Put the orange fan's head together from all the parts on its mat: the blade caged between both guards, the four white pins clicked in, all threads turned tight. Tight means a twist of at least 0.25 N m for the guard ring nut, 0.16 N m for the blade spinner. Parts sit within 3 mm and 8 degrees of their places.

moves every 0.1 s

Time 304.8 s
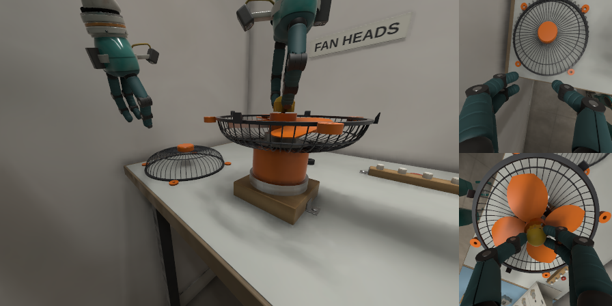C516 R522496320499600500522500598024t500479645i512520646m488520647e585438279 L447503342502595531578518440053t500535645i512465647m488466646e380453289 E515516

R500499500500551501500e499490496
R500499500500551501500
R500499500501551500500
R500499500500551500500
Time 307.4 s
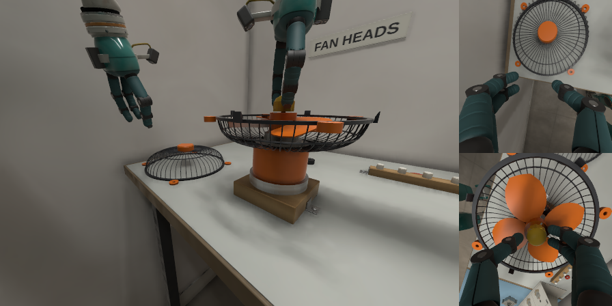C516 R522496320499600500509500600039t500472645i512527647m488528647e586438280 L447503342502595531578518440053t500535645i512465647m488466646e380453289 E515516

R501500500500448499500
R500500500500448499500e500506502
R500501500500449499500
R500500500500449500500
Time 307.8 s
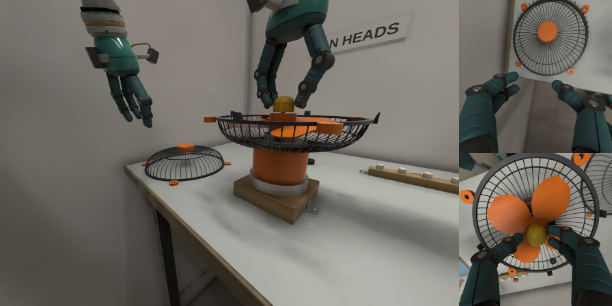C516 R522496320499600500438500578039t500472645i512527647m488528647e586441281 L447503342502595531578518440053t500535645i512465647m488466646e380453289 E515516

R501501501499448499500
R501500501500448499500e498506503
R500500501500449500500
R500500501500449500500
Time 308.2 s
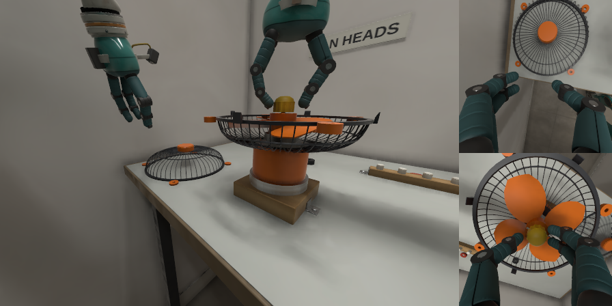C516 R522496320499600499401499514039t500472645i512527647m488528647e586445282 L447503342502595531578518440053t500535645i512465647m488466646e380453289 E515516

R500500501500448499500e497505503
R500500501500448499500
R500500500500448499500
R499500500500449499500
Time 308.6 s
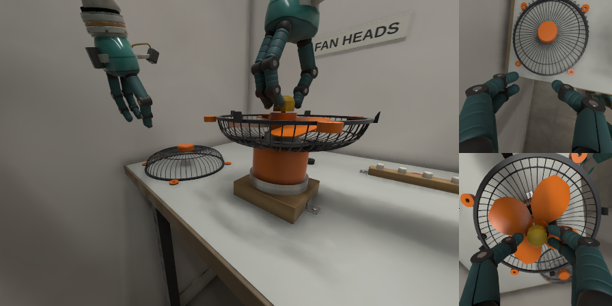C516 R522496320500600499419500441039t500472645i512527647m488528647e585448283 L447503342502595531578518440053t500535645i512465647m488466646e380453289 E515516

R499500500500449499500e499503501
R499500501499449500500
R499500500499448500500
R499500500500448499500e499503501
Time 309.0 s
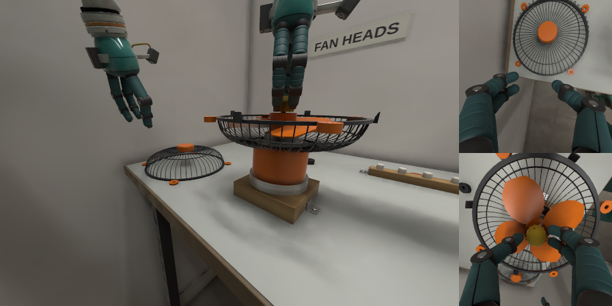C516 R522496321501600499482499402039t500472645i512527647m488528647e585450284 L447503342502595531578518440053t500535645i512465647m488466646e380453289 E515516

R499499500501449499500
R500500500500452500500
R500501500499470500500
R500500500500489500500
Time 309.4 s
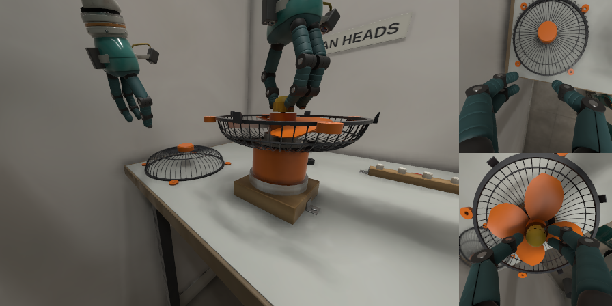C516 R522496321501600500536499407039t500472645i512527647m488528647e584452284 L447503342502595531578518440053t500535645i512465647m488466646e380453289 E515516

hold
hold
Rt500504500i500495500m500495500
Rt500505500m500494500
Ri500495500
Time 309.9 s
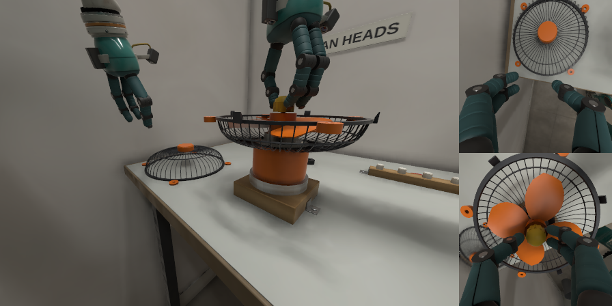C516 R522496321501600500536500407033t500474645i512525647m488525647e585452284 L447503342502595531578518440053t500535645i512465647m488466646e380453289 E515516

Rt500505500i500495500m500494500
Rt500505500i500495500m500494500
Rt500499500i500495500m500494500
Rt500501499i500499499m500498499
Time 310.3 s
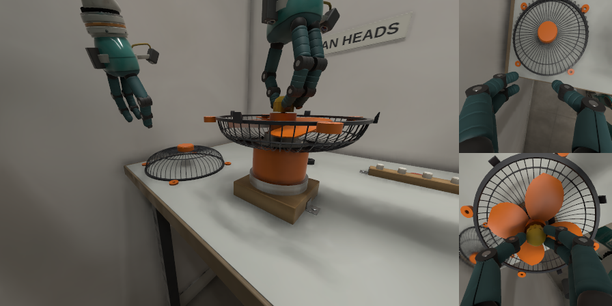C516 R522496320501600500536500407027t500476646i512520647m488520648e585452284 L447503342502595531578518440053t500535645i512465647m488466646e380453289 E515516

R500501500500504500500t500508497i500495498m500494497
R500501501500521500500t500515495i500491497m500490496
R500500501500540500500t500518494i500488496m500487495e499493499
R501500500500549500500
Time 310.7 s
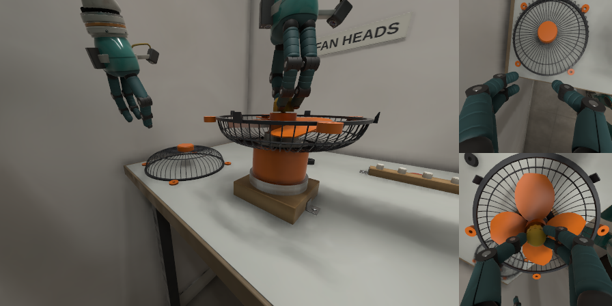C516 R522496321501600500498500400024t500479645i512520646m488520647e584450284 L447503342502595531578518440053t500535645i512465647m488466646e380453289 E515516

R501500500500551501500
R501500500500551501500
R501500500500552500500e501494498
R501500499500552500500
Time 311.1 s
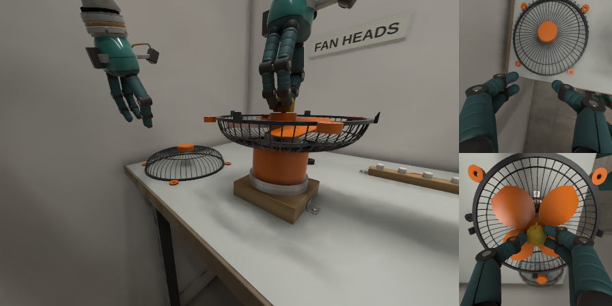C516 R522496321501600499430500429024t500479645i512520646m488520647e585449283 L447503342502595531578518440053t500535645i512465647m488466646e380453289 E515516

R501500499501552500500
R501500499500551500500e502492497
R501500499500551501500
R501500499500552501500
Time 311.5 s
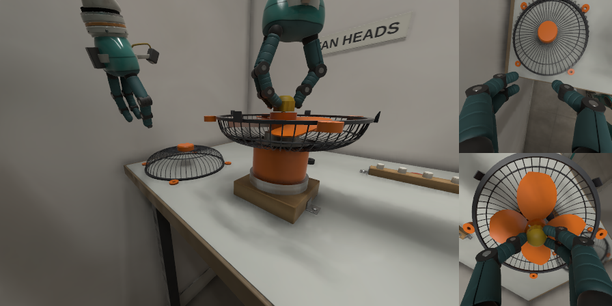C516 R522496320500600499400500497024t500479645i512520646m488520647e586446282 L447503342502595531578518440053t500535645i512465647m488466646e380453289 E515516

R501500499500552500500
R500500499500551500500e501492497
R500500499500552500500
R500500499500552501500
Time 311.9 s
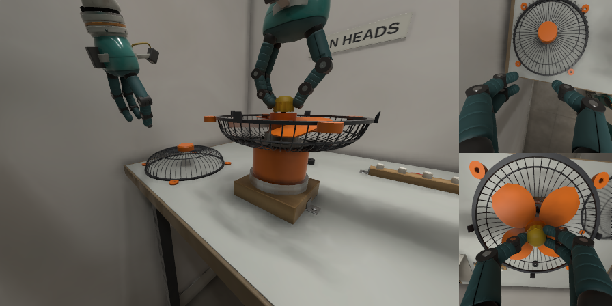C516 R522496320499600499425500567024t500479645i512520646m488520647e586443281 L447503342502595531578518440053t500535645i512465647m488466646e380453289 E515516

R500500499500551501500
R500500499500551500500e500490497
R500500499500552500500
R500500500501552500500
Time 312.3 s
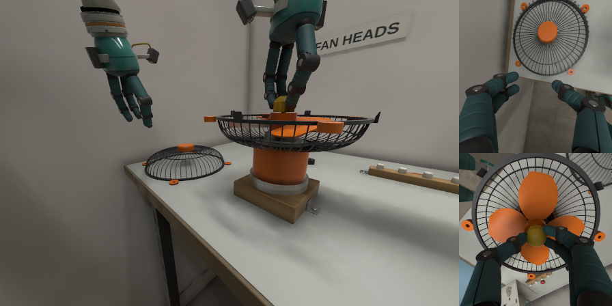C516 R522496320499600500492500600024t500479645i512520646m488520647e586440280 L447503342502595531578518440053t500535645i512465647m488466646e380453289 E515516

R500500500500552501500e498490497
R500499500500552501500
R500500500500552500500
R500500500500551500500
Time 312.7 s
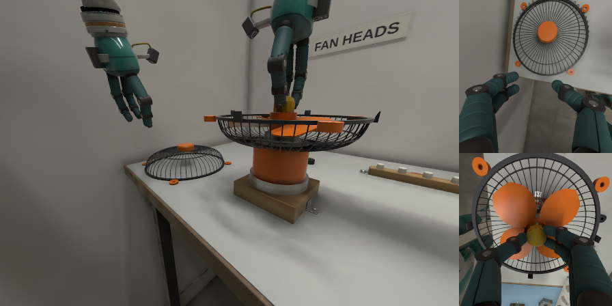C516 R521496320499600500563500578024t500479645i512520646m488520647e585436279 L447503342502595531578518440053t500535645i512465647m488466646e380453289 E515516

R500499500501551500500e496489497
R500499500501551500500
R500499500500552501500
R501500500500552501500e496490497
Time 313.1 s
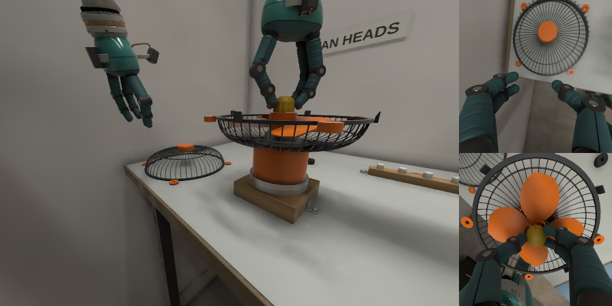C516 R521496320500600501599500513024t500479645i512520646m488520647e583432278 L447503342502595531578518440053t500535645i512465647m488466646e380453289 E515516

R501499500500548500500
R500499500500530500500
R500499500500511500500
R500499499500502500500
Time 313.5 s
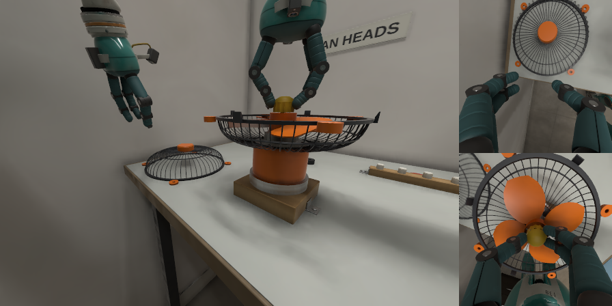C516 R521496320500600501597500477024t500479645i512520646m488520647e582430277 L447503342502595531578518440053t500535645i512465647m488466646e380453289 E515516

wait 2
Rt500511496i500491497m500489497
Rt500504499i500497499m500496499
Rt500499500i500501500m500501500
R500500499500496500500t500498500i500502500m500502500
R500500499500478500500t500497500i500503500m500504500
